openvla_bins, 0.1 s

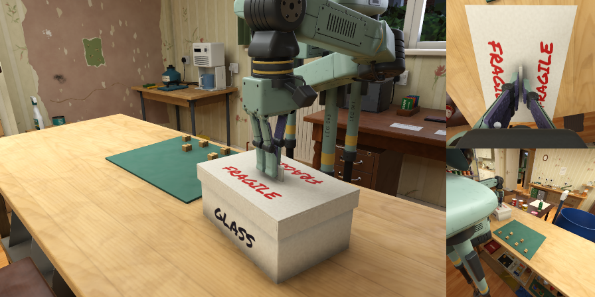R 82 25 551, 3 94 34, 86 -20 47, 5. Base. Camera 1208, -3 -94 -34

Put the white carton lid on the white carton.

128 128 128 128 128 128 43 128 128 128
